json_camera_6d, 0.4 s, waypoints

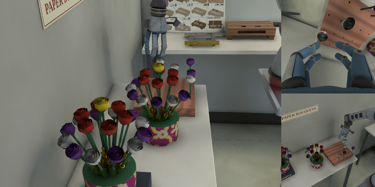R 54 -159 1258, -8 91 41, 27 42 -87, 41, tips 18 -29 147, 18 28 146, -18 27 147, -18 -28 147. Camera 575, -5 -88 -47
{"arm": {"position": [0.054, -0.159, 1.258], "rotation": [0.960, -0.044, 0.276, 0.268, 0.419, -0.868], "gripper": 0.041, "thumb": [0.018, -0.029, 0.147], "index": [0.018, 0.028, 0.146], "middle": [-0.018, 0.027, 0.147], "ring": [-0.018, -0.028, 0.147]}}

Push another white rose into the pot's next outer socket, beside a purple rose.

{"arm": {"position": [0.062, -0.139, 1.290], "rotation": [0.959, -0.041, 0.282, 0.271, 0.441, -0.856], "gripper": 0.040, "thumb": [0.018, -0.029, 0.147], "index": [0.018, 0.028, 0.146], "middle": [-0.018, 0.027, 0.147], "ring": [-0.018, -0.028, 0.147]}}
